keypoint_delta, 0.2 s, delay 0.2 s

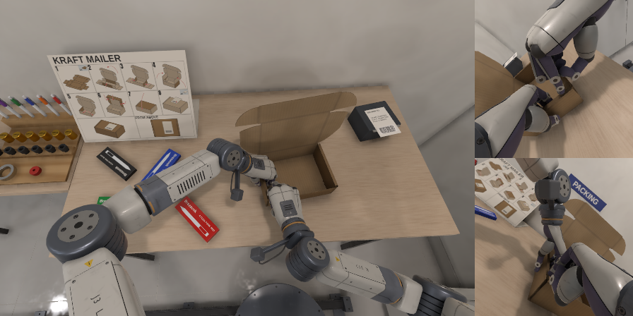R 87 650 222, -11 86 50, -16 -51 84, 0, tips 21 44 81, 17 49 125, 6 44 74, -10 40 67, -23 39 60. L 65 697 274, 0 100 0, -99 0 -12, 5, tips 14 -43 124, 21 -63 125, 4 -62 124, -12 -61 122, -27 -62 109. Base. Camera 728, -1 88 47, 100 2 0

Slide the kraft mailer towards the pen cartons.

R499483504503502495502503496t500500500i501494498m500500501r500500501l500500500 L500500502505501500496501499t502489496i500506498m500502499r500503499l500500500 B500500500
